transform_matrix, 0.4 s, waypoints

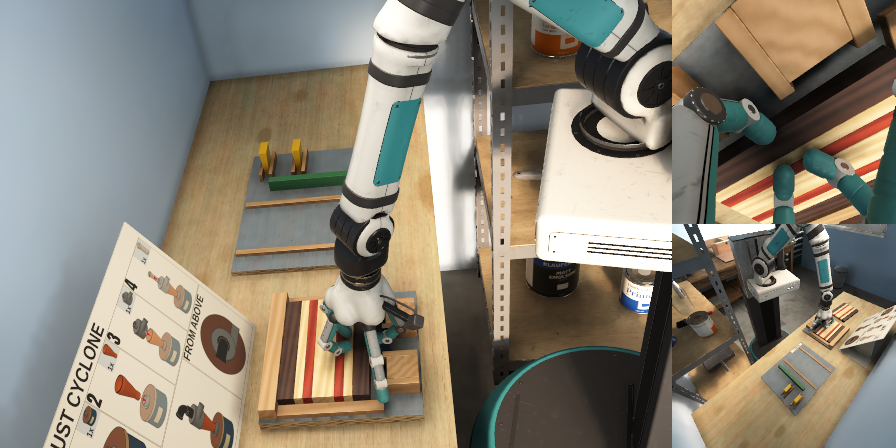R 429 261 43, 14 3 -99, 96 25 14, 32, tips 0 -24 132, 112 -37 129, 14 19 133, -14 19 133, -113 -36 129. Base. Camera 116 982 985, 30 -69 -66, -95 -28 -14
matrix: -0.249 0.959 0.137 0.429 0.969 0.246 0.034 0.261 -0.001 0.141 -0.990 0.043; gripper: 0.032; thumb: 0.000 -0.024 0.132; index: 0.112 -0.037 0.129; middle: 0.014 0.019 0.133; ring: -0.014 0.019 0.133; little: -0.113 -0.036 0.129
base: 0.000 0.000 0.000

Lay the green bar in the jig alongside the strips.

matrix: -0.408 0.905 0.120 0.448 0.913 0.405 0.047 0.216 -0.006 0.129 -0.992 0.067; gripper: 0.026; thumb: 0.000 -0.022 0.132; index: 0.113 -0.037 0.129; middle: 0.013 0.018 0.133; ring: -0.013 0.017 0.133; little: -0.113 -0.037 0.129
